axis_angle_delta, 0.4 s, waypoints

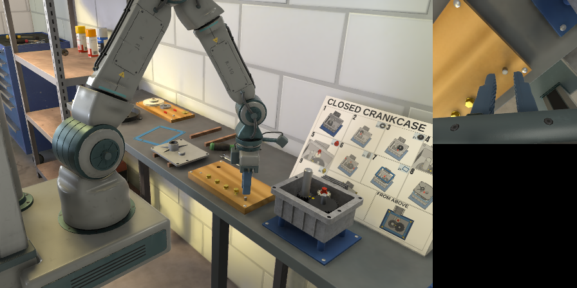R 444 -92 64, 0 0 -100, -67 -75 0, 22. Base. Camera -213 -694 582, 61 68 -40, 75 -66 2

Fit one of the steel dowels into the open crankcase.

position: 0.0 -0.1 -2.7; rotation: 0.05 -0.03 1.00 0.1
base: 0.0 0.0 0.0
